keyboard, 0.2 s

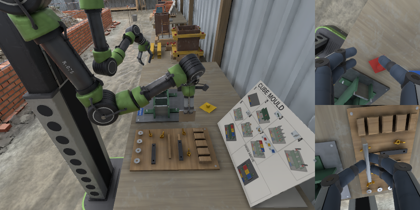R 111 487 594, 1 99 -12, -1 -12 -99, 1, tips 0 -9 144, 12 9 146, -12 9 146. L -115 487 1187, 0 100 0, 87 0 48, 39, tips 0 29 145, 12 -27 147, -12 -28 147. Base. Camera 1500, -3 60 80, 100 6 0

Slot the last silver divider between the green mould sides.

R> a19 r8 w50 x1 thumb 0 -1 1
